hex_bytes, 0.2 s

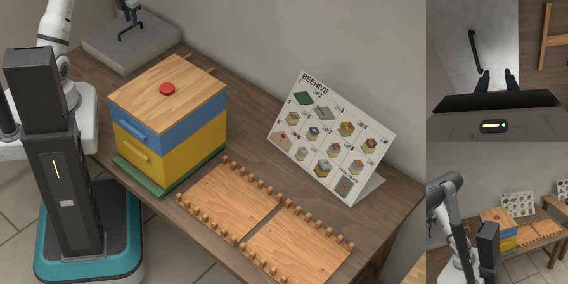R -342 1380 1980, 4 100 2, 71 -1 -71, 34. Base. Camera 1552, 0 73 68, 100 0 0

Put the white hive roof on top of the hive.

8EA6298E380F7B17B0B0B800800800
